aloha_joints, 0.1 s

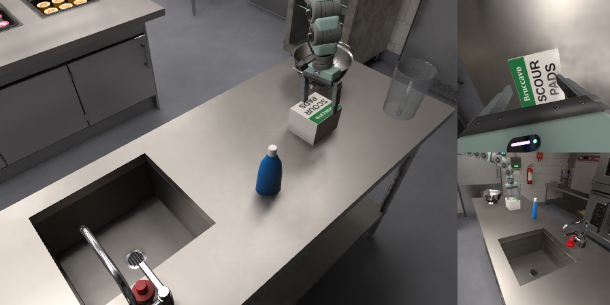R joints -26 27 -17 -2 -1 -23 55, 511 539 1038, -1 12 -99, 6 -99 -12, 109. Torso joints 525. Base. Camera 1374 1124 1822, -44 -55 -72, -78 63 0
[-0.453, 0.465, -0.290, -0.027, -0.024, -0.406, 0.964, 0.99, 0.525, 0.000, 0.000, 0.000]

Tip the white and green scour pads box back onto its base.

[-0.385, 0.477, -0.328, -0.049, -0.007, -0.384, 0.966, 1.00, 0.525, 0.000, 0.000, 0.000]
